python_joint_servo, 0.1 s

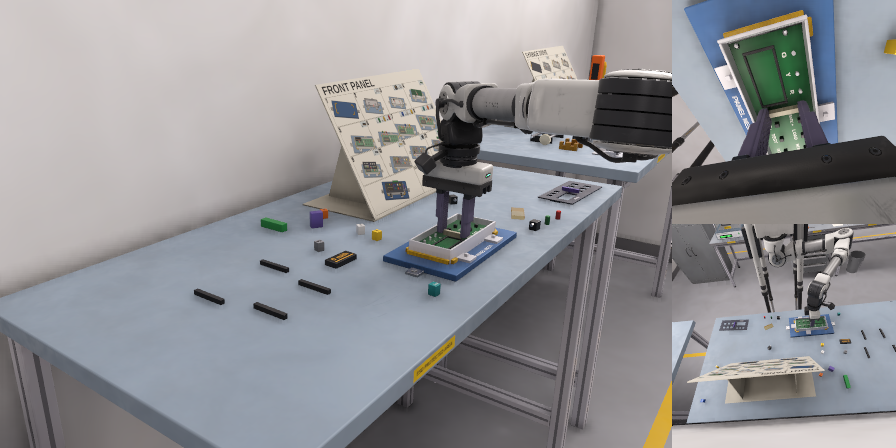R joints -85 100 91 123 82 83 53, 615 158 42, 1 0 -100, 100 -1 1, 35. Torso joints 610. Base. Camera 166 1105 416, 57 -75 -34, -80 -60 0
arm.servo_j([-1.475, 1.744, 1.597, 2.141, 1.438, 1.448, 0.928])
arm.gripper.move(0.035)
torso.move(0.610)
base.move(0.000, 0.000, 0.000)

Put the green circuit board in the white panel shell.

arm.servo_j([-1.475, 1.743, 1.600, 2.142, 1.441, 1.446, 0.927])
arm.gripper.move(0.050)
